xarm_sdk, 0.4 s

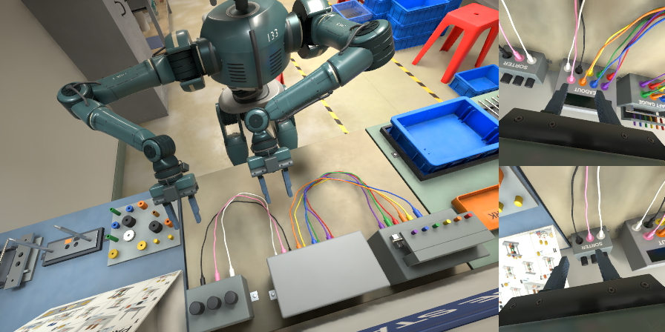R 509 -318 972, 69 1 -73, 0 100 1, 50. L 515 -60 977, 70 1 -71, 0 100 1, 50. Base. Camera 781 -130 1538, -57 3 -82, 25 96 -14
right.set_servo_cartesian([508.7, -318.0, 971.6, 179.1, 43.3, 179.3])
right.set_gripper_position(387)
left.set_servo_cartesian([515.1, -59.6, 977.2, 179.0, 44.5, 179.0])
left.set_gripper_position(387)
base.move(0.0, 0.0, 0.0)

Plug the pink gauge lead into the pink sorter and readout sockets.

right.set_servo_cartesian([506.4, -319.5, 974.2, 179.0, 43.2, 179.3])
left.set_servo_cartesian([513.3, -58.8, 976.9, 178.9, 44.3, 179.2])
base.move(0.1, 0.0, 0.0)
